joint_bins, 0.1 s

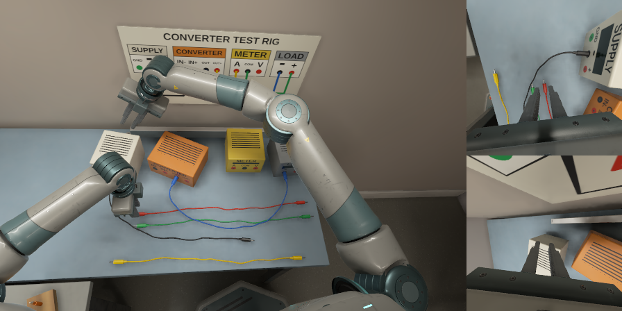R joints 102 1 -103 50 -65 60 -100, 811 116 169, 24 42 -88, -51 -71 -48, 23. L joints 93 41 -93 110 92 -88 138, 570 194 58, 0 0 -100, 93 -36 0, 23. Torso joints 597. Base. Camera 196 141 931, 42 -31 -85, -45 -89 10

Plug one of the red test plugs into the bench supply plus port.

128 128 128 128 128 128 128 46 126 127 127 128 126 129 129 46 128 128 128 128
